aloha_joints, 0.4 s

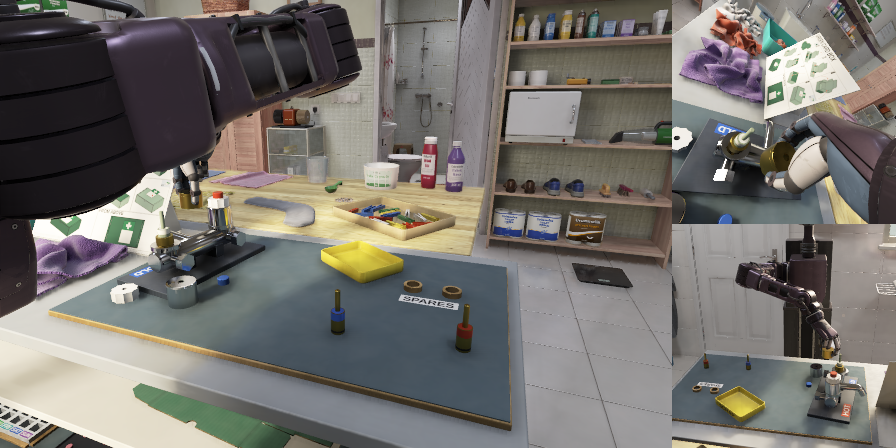R joints 102 17 -107 86 92 -42 18, 542 86 974, -1 -1 -100, 58 81 -1, 34, tips 13 16 104, 20 62 105, 5 63 105, -8 35 48, -18 35 43. Torso joints 635. Base. Camera -114 -383 1155, 92 26 -30, 27 -96 -1
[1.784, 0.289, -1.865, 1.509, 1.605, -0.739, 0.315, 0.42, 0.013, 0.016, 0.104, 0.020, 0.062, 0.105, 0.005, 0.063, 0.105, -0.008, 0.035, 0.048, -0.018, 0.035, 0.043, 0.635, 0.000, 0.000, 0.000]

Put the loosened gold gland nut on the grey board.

[1.790, 0.306, -1.985, 1.546, 1.335, -0.735, 0.794, 0.24, 0.014, 0.036, 0.099, 0.019, 0.051, 0.102, 0.005, 0.051, 0.101, -0.008, 0.035, 0.047, -0.018, 0.035, 0.043, 0.635, 0.000, 0.000, 0.000]
